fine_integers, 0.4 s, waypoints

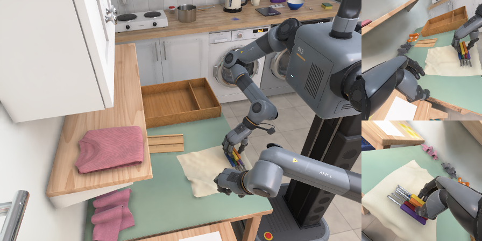R 360 5 873, 0 0 -100, 99 17 0, 23, tips 17 28 124, 25 67 125, 6 68 125, -14 66 121. L 464 255 980, -14 -11 -98, -67 75 1, 40, tips 17 -19 123, 26 -75 125, 6 -75 125, -13 -40 67. Base. Camera 681 720 1699, -9 -76 -64, -99 16 -5
36004,545,87306,20203,24018,7,2260,1682,2803,12367,2530,6669,12469,560,6756,12465,-1426,6580,12124,46385,25464,98044,10583,-27770,850,4006,1682,-1853,12328,2611,-7517,12458,560,-7501,12450,-1313,-4046,6662,0,0,0

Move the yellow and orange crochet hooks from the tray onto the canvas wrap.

36019,509,86313,20204,24017,8,755,1784,3498,12214,2533,6095,12368,560,6681,12393,-1440,6431,12084,46381,25442,98056,10602,-27762,876,3987,1693,-1840,12328,2622,-7531,12459,560,-7517,12452,-1309,-4059,6622,-5,0,5
